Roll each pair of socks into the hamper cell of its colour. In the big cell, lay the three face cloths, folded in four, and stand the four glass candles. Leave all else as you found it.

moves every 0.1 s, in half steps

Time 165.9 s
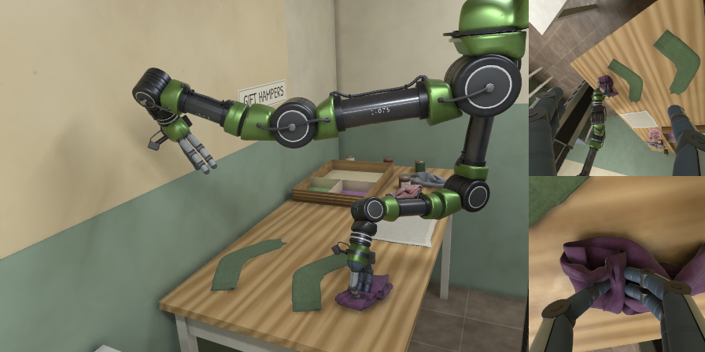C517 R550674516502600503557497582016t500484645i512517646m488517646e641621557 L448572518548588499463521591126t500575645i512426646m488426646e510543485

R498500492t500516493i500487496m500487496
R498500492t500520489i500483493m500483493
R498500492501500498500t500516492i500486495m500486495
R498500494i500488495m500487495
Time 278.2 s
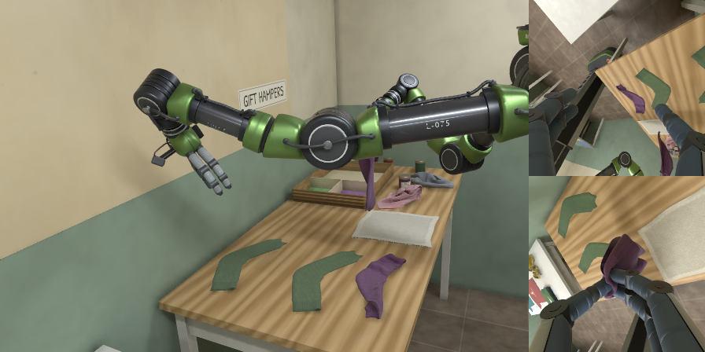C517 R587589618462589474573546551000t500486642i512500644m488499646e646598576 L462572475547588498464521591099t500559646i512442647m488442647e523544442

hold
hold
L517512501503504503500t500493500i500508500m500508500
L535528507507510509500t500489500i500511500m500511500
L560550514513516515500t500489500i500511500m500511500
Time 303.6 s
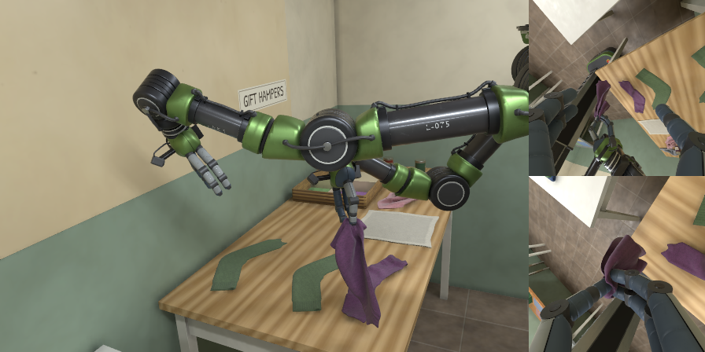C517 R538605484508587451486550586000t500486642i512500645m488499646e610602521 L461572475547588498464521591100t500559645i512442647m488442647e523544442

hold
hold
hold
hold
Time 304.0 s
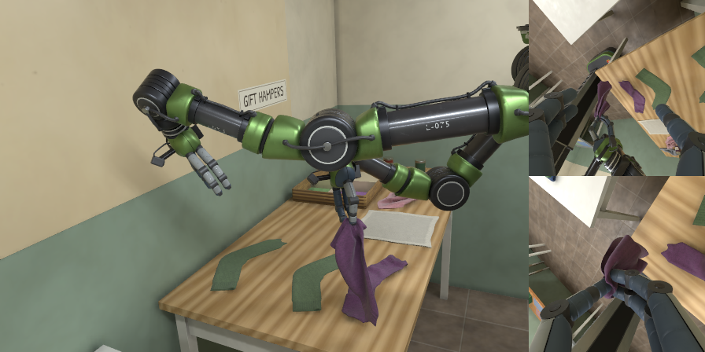C517 R538605484508587451486550586000t500486642i512500645m488499646e610602521 L461572475547588498464521591100t500559645i512442647m488442647e523544442

hold
hold
hold
hold
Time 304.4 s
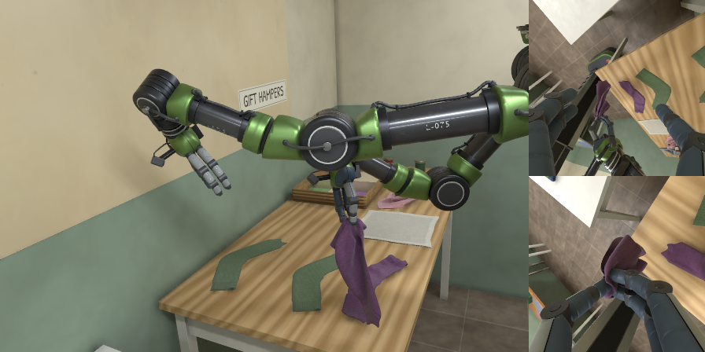C517 R538605484508587451486550586000t500486642i512500645m488499646e610602521 L461572475547588498464521591100t500559645i512442647m488442647e523544442

hold
hold
hold
hold
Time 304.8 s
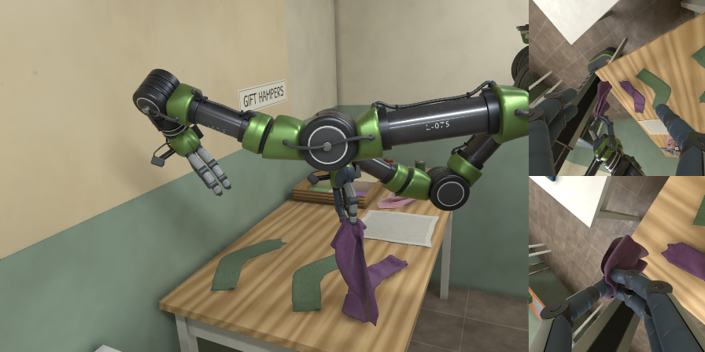C517 R538605484508587451486550586000t500486642i512500645m488499646e610602521 L461572475547588498464521591100t500559645i512442647m488442647e523544442

hold
hold
hold
R503500503
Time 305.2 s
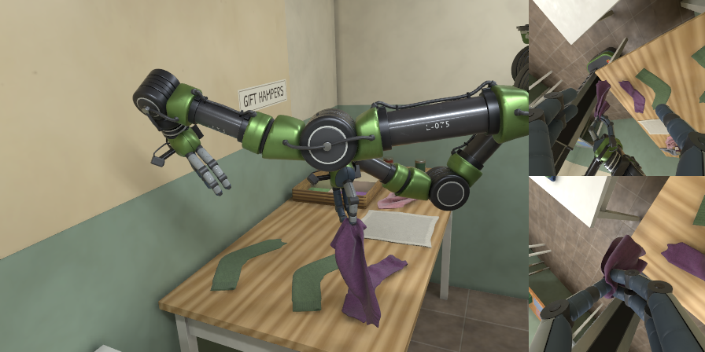C517 R538605484508587451486550586000t500486642i512500645m488499646e610602521 L461572475547588498464521591100t500559645i512442647m488442647e523544442

R503504510500502500500
R501510518500504500500
R498518532500508500500
R497526542500510500500
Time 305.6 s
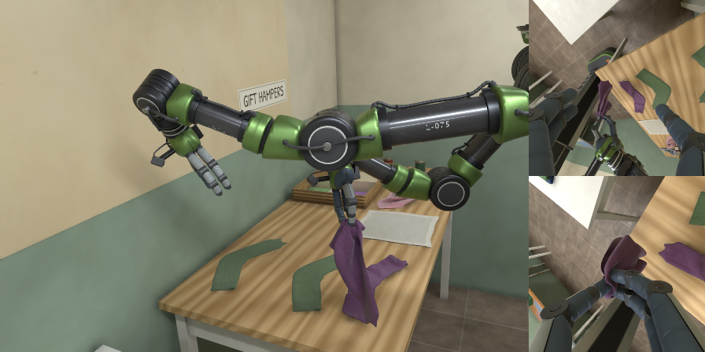C517 R538607487506587451489550586000t500486642i512500645m488499646e611603522 L461572475547588498464521591100t500559645i512442647m488442647e523544442

R498530551500512500500
R499532554500514500500
R499532554500514500500
R499532554500514500500
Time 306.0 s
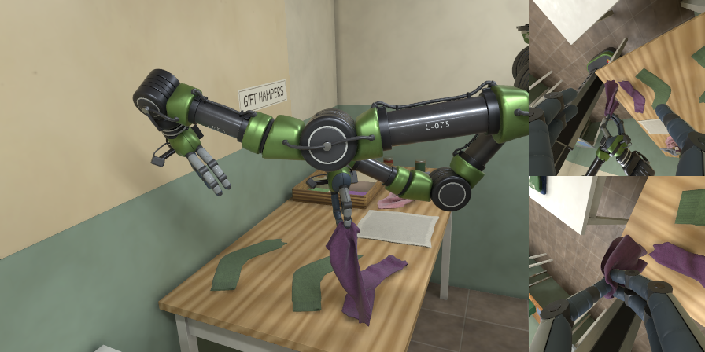C517 R537612496503587450495550586000t500486642i512500645m488499646e614605526 L461572475547588498464521591100t500559645i512442647m488442647e523544442

R501532554500514500500
R505534555500516500500
R511534555500518500500
R515532554500520500500
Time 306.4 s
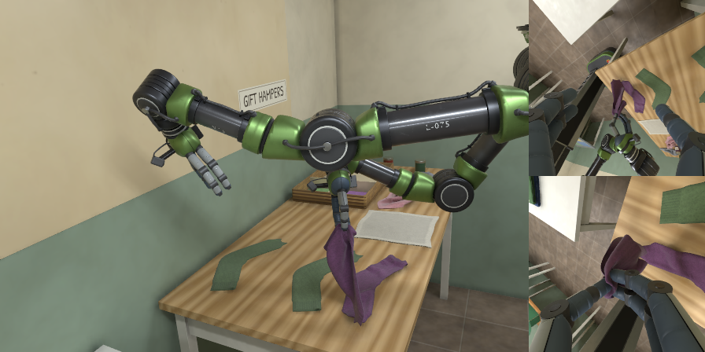C517 R537618504499587450503550586000t500486642i512500645m488499646e618607529 L461572475547588498464521591100t500559645i512442647m488442647e523544442

R517532553501520502500
R519532553501520502500
R521532552500520500500
R524532549500520500500
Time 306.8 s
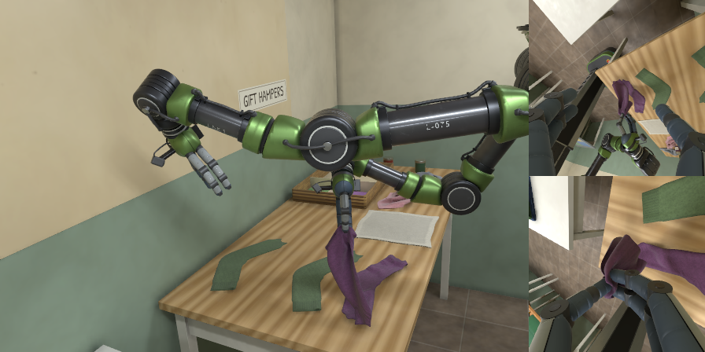C517 R540623513493587450512550586000t500486642i512500645m488499646e624610531 L461572475547588498464521591100t500559645i512442647m488442647e523544442

R526532549500522500500
R530532548500522500500
R534532547500522500500
R533532545500522500500
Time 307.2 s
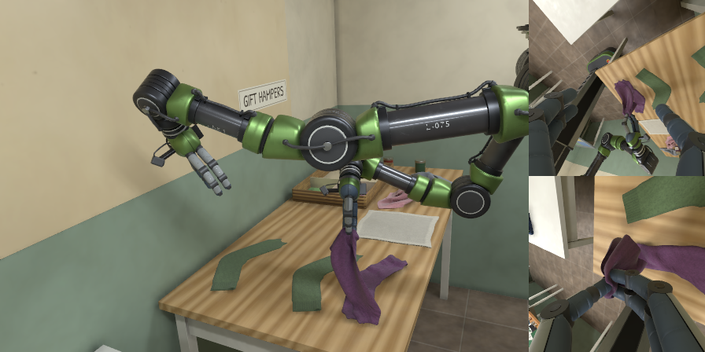C517 R544628520487586451523550583000t500486642i512500644m488499646e632614531 L461572475547588498464521591100t500559645i512442647m488442647e523544442

R535532544502522499500
R535532544502522499500
R535532544500522500500
R535532542500520500500
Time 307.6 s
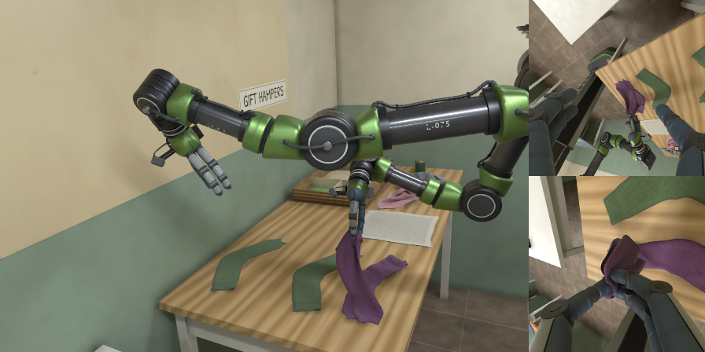C517 R549634527481587454533550580000t500486642i512500644m488499646e640617531 L461572475547588498464521591100t500559645i512442647m488442647e523544442

R529528538500518500500
R525522528500514500500
R517514518500510500500
hold
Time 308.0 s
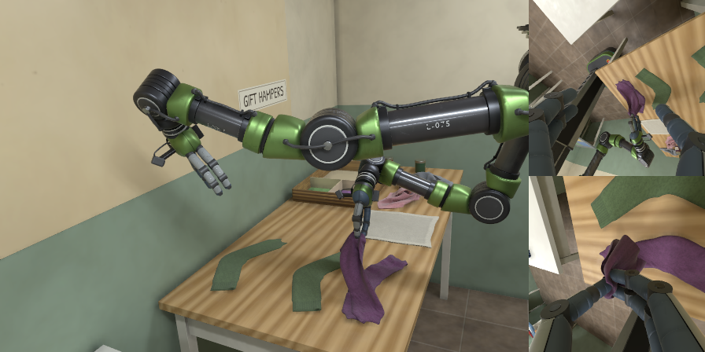C517 R553637531478587455539550577000t500486642i512500644m488499646e646619530 L462572475547588498464521591100t500559645i512442647m488442647e523544442

hold
hold
R502498499
hold
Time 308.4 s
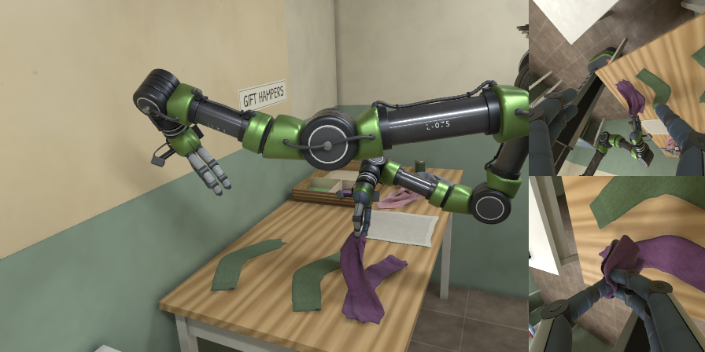C517 R553637532478587455539550577000t500486642i512500644m488499646e646619529 L461572475547588498464521591100t500559645i512442647m488442647e523544442

hold
hold
hold
R501498498
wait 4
R502500501
hold
hold
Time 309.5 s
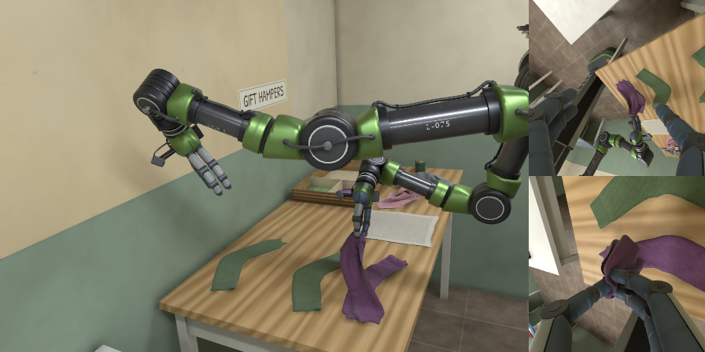C517 R553637531478587455539550577000t500486642i512500644m488499646e646619529 L461572475547588498464521591100t500559645i512442647m488442647e523544442

hold
hold
R502498499
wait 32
R499498504500504500500
R496498507500510500500
R491498511500518500500
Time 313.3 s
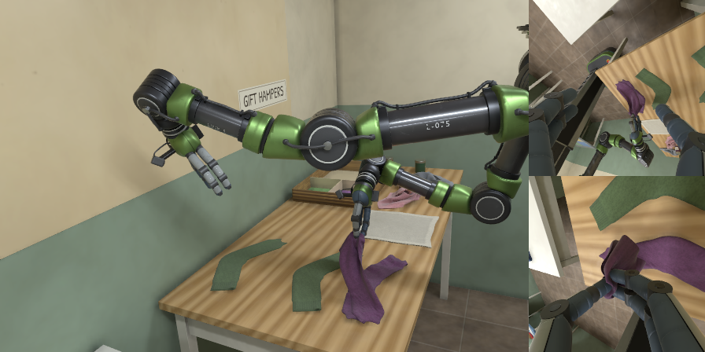C517 R552637532477587456542550576000t500486642i512500644m488499646e646619529 L461572475547588498464521591100t500559645i512442647m488442647e523544442

R487500514501524502500
R486500518501526502500
R489502520500528500500
R498510521503528497500
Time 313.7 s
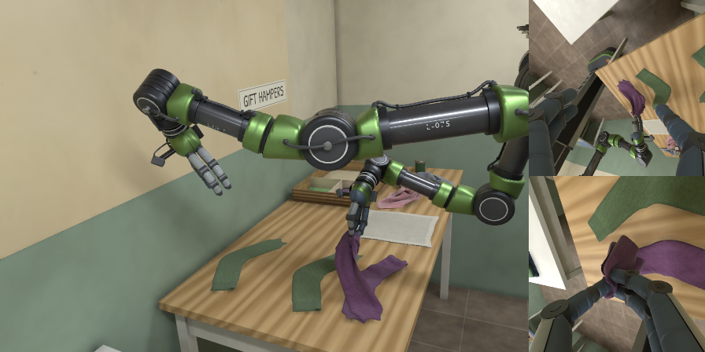C517 R550638535470587460552550569000t500486642i512500644m488499646e648619528 L462572475547588498464521591100t500559645i512442647m488442647e523544442

R508518523507526496500
R519528524510524493500
R527532523510522493500
R527530522510518491500
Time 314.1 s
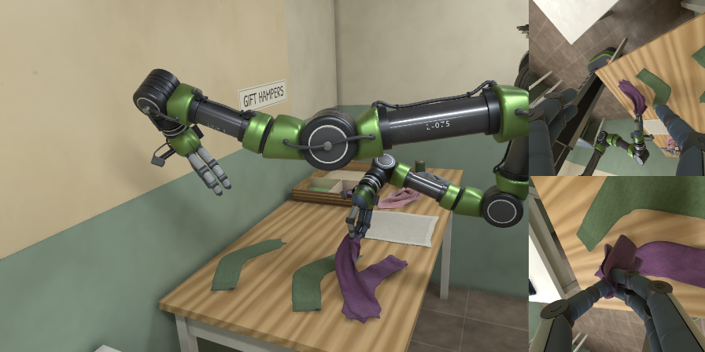C517 R552642539469590468563544564000t500486642i512500644m488499646e653621526 L462572475547588498464521591100t500559645i512442647m488442647e523544442

R524524518509514493500
R516514512
hold
hold
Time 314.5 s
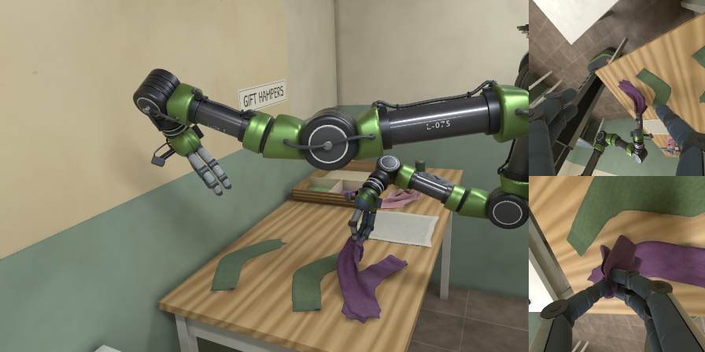C517 R554645541470591472567541562000t500486642i512500644m488499646e656621524 L462572475547588498464521591100t500559645i512442647m488442647e523544442

hold
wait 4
R506504500503502495500
R513508501507504490500
R519514501514506484500
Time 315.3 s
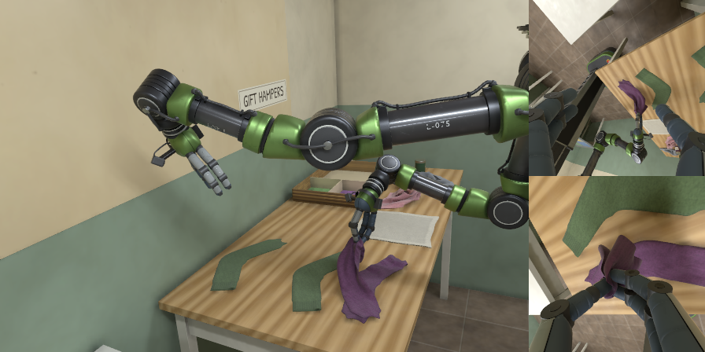C517 R555646541473593475569537562000t500486642i512500644m488499646e656621524 L461572475547588498464521591100t500559645i512442647m488442647e523544442

R525520501519508478500
R529522500522508475500
R531526500522508473500
R532526502523510473500
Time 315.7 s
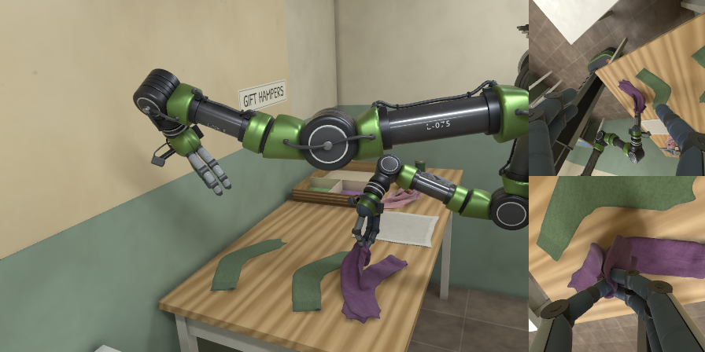C517 R560650541485598486575520563000t500486642i512500645m488499646e657621523 L462572475547588498464521591100t500559645i512442647m488442647e523544442

R530526502523510473500
R527526501523508473500
R527528501523508473500
R525528501521508471500
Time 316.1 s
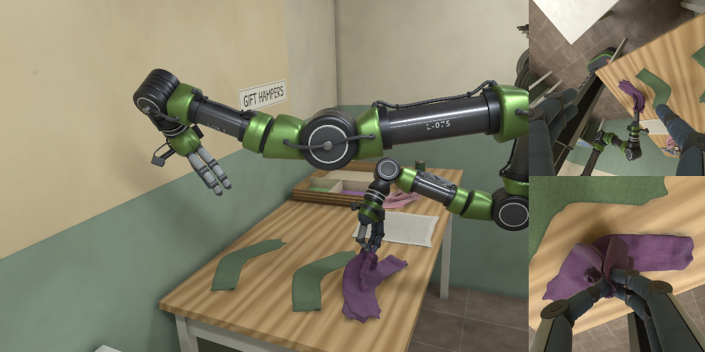C517 R564654542500600500580500560000t500486642i512500645m488499646e657621522 L462572475547588498464521591100t500559645i512442647m488442647e523544442

R525528501521506471500
R523528502521506471500
R523528500521506471500
R523528500523506471500
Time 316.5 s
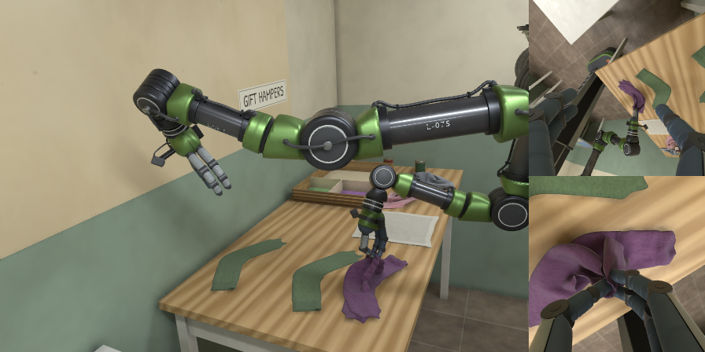C517 R568659542516598511580481556000t500486642i512500645m488499646e655621522 L461572475547588498464521591100t500559645i512442647m488442647e523544442

R523528500521506471500
R521526500518504474500
R517520501515504481500
hold
